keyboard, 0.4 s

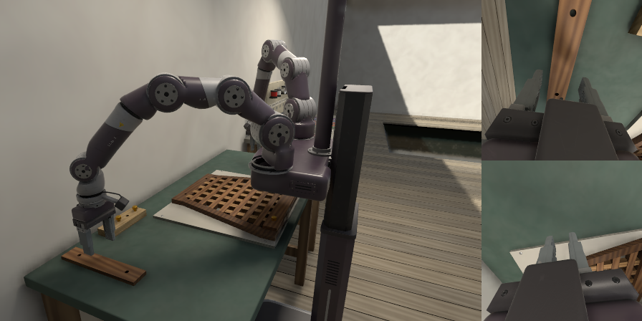R 82 436 1438, 0 100 0, 92 0 -39, 25. L -383 483 686, 0 100 0, 39 0 92, 63. Base. Camera 566, 0 33 94, 100 -1 0

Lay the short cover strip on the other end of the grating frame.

L> a1 f7 w1
